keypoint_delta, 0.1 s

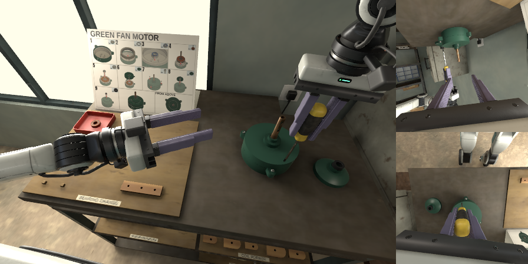R 240 321 282, 0 100 1, -95 0 30, 29. L 7 310 297, 93 6 35, -35 0 94, 60. Base. Head 12 49. Camera 534, 0 75 66, 100 0 0

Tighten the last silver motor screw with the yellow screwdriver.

R483507493472499516526500482 L500500500500500500500500500 B500500500
